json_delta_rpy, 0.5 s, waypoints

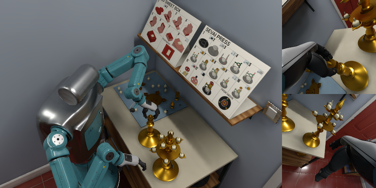R 462 -195 248, 0 0 -100, 90 43 0, 96, tips 15 -12 123, 21 106 124, 4 106 125. L 449 169 228, 1 0 -100, -94 -35 -1, 34, tips 15 -22 124, 24 -71 125, 7 -71 125. Base. Camera 697 -719 1347, -23 67 -71, 95 32 -1

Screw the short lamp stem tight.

{"right": {"position": {"x": -0.3, "y": 0.7, "z": 0.3}}, "left": {"position": {"x": -0.5, "y": 0.9, "z": -0.2}, "rotation": {"roll": -0.3, "pitch": 0.3, "yaw": 0.0}, "grip": 0.27, "thumb": {"thumb_x": 0.0, "thumb_y": -4.5, "thumb_z": 0.0}, "index": {"index_x": 0.0, "index_y": 5.0, "index_z": 0.0}, "middle": {"middle_x": -1.0, "middle_y": 4.5, "middle_z": 0.0}}}
